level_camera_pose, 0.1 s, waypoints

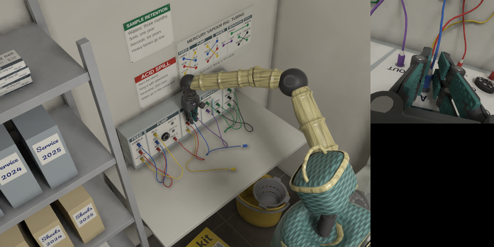R -65 1358 1391, -1 100 2, -78 0 -62, 13. Base. Camera 1539, -5 71 71, 100 7 0
R484840598499600502422500438013 B500500500

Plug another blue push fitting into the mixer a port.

R482839600498600503422500438000
